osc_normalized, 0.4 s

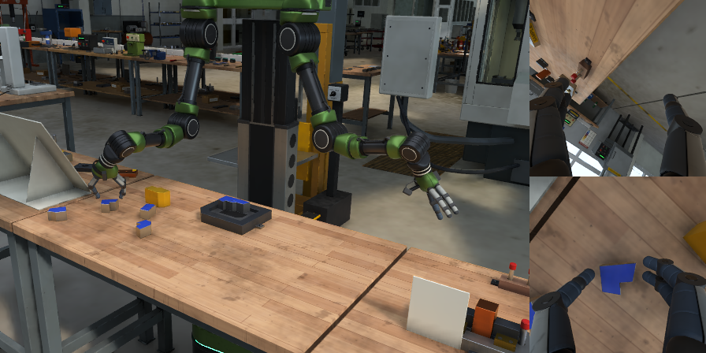R 526 -327 955, -28 -20 -94, -64 77 3, 67, tips 0 -41 145, 12 43 147, -12 43 146. L 247 825 1026, 19 62 -77, -83 -32 -46, 126, tips 0 75 145, 12 -74 147, -12 -74 147. Base. Camera 1803 992 1621, -84 -44 -32, -47 88 2

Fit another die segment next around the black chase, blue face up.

[0.003, 0.000, -0.121, 0.000, 0.000, 0.000, -0.12, 0.000, -0.027, 0.001, 0.000, 0.015, 0.000, 0.000, 0.015, 0.000, 0.000, 0.000, 0.000, 0.000, 0.000, 0.000, -1.00, 0.000, 0.000, 0.000, 0.000, 0.000, 0.000, 0.000, 0.000, 0.000, 0.000, 0.000, 0.000]
